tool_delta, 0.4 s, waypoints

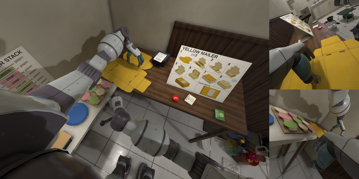R -120 727 329, -4 97 26, -15 -26 95, 48, tips 22 28 153, 30 97 155, 6 96 155. L -5 660 700, -6 100 -8, -93 -3 35, 75, tips 21 -10 153, 30 -105 154, 6 -106 154. Base. Camera 1520, 0 84 54, 100 0 0

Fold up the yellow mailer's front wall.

R500500500500500500530t499500500i503531497m501533501 L500500500500500500499t500499500i500500500m500501500 B500500500
